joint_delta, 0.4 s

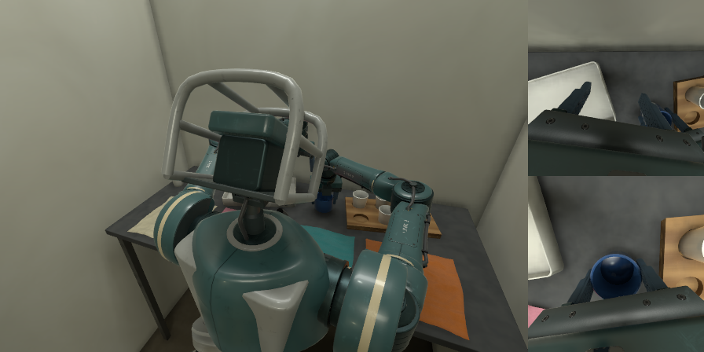R joints 96 4 -95 69 -92 77 -142, 552 50 48, 21 10 -97, 46 -89 1, 71. L joints 110 23 -107 58 104 -82 29, 632 180 137, 21 -1 -98, -8 -100 0, 85. Torso joints 253. Base. Camera -251 -219 635, 72 49 -49, 53 -84 -6

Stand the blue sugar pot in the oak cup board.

R545517527497530548496497 B500500500
